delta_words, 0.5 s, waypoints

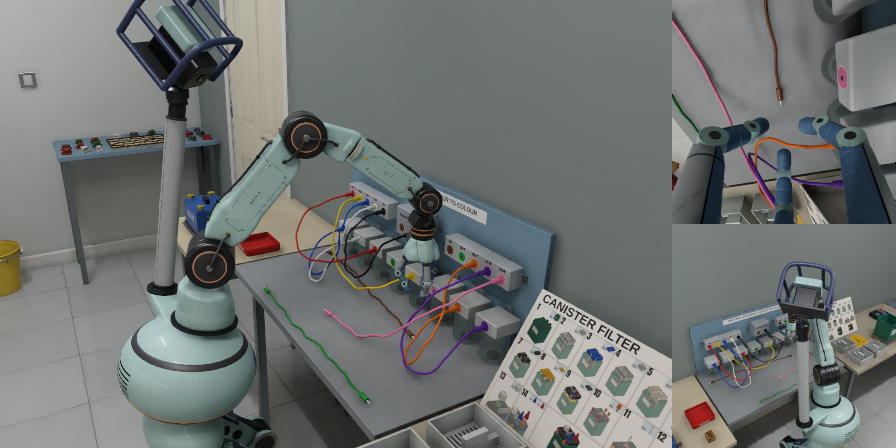R 220 724 1356, -2 100 -5, 95 0 -30, 40, tips 0 -28 147, 24 14 147, -24 14 147. Base. Camera 871, 0 37 93, 100 0 0

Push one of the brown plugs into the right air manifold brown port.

R left 19 down 70 away 22 tipaway 2 cw 19 tipright 1 open 1t500499500i501501500m500500500 B500500500
